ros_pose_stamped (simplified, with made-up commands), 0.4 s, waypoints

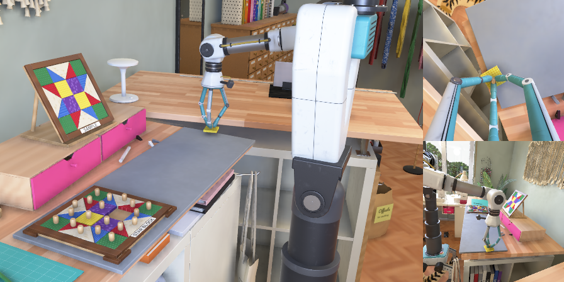R 518 -630 41, 0 0 -100, 74 67 0, 7, tips 0 -10 198, 8 5 198, -8 5 198. Base. Camera -98 801 572, 37 -86 -36, -91 -41 4
pose: {position: {x: 0.5178, y: -0.6296, z: 0.0414}, orientation: {x: -0.405, y: -0.914, z: 0.000, w: 0.001}}
gripper: {position: 0.0066}
thumb: {thumb_x: 0.0000, thumb_y: -0.0100, thumb_z: 0.1979}
index: {index_x: 0.0082, index_y: 0.0051, index_z: 0.1984}
middle: {middle_x: -0.0081, middle_y: 0.0049, middle_z: 0.1984}
base: {forward: 0.0000, left: 0.0000, turn_left: 0.000}

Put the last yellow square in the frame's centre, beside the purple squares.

pose: {position: {x: 0.5137, y: -0.5700, z: 0.0759}, orientation: {x: -0.410, y: -0.912, z: -0.001, w: 0.001}}
gripper: {position: 0.0101}
thumb: {thumb_x: 0.0000, thumb_y: 0.0050, thumb_z: 0.1920}
index: {index_x: -0.0126, index_y: -0.0072, index_z: 0.1885}
middle: {middle_x: 0.0120, middle_y: -0.0071, middle_z: 0.1884}
base: {forward: -0.0002, left: -0.0002, turn_left: 0.000}
